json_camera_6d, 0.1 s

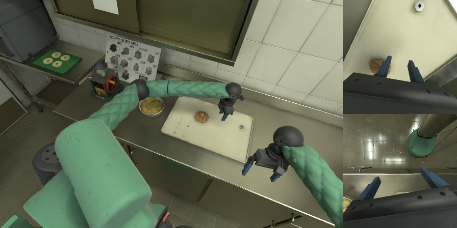R 351 246 759, -20 78 59, -97 -22 -3, 110. L 309 9 1145, -5 62 78, 7 78 -62, 45. Base. Camera 999, 5 -62 -79
{"right": {"position": [0.351, 0.246, 0.759], "rotation": [-0.109, 0.579, -0.808, -0.974, -0.225, -0.030], "gripper": 0.110}, "left": {"position": [0.309, 0.009, 1.145], "rotation": [0.996, -0.024, 0.085, 0.072, 0.784, -0.617], "gripper": 0.045}, "base": [0.000, 0.000, 0.000]}

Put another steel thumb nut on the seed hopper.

{"right": {"position": [0.351, 0.246, 0.759], "rotation": [-0.109, 0.579, -0.808, -0.974, -0.226, -0.031], "gripper": 0.110}, "left": {"position": [0.376, 0.019, 1.152], "rotation": [0.976, -0.139, 0.167, 0.212, 0.778, -0.592], "gripper": 0.045}, "base": [0.000, 0.000, 0.001]}
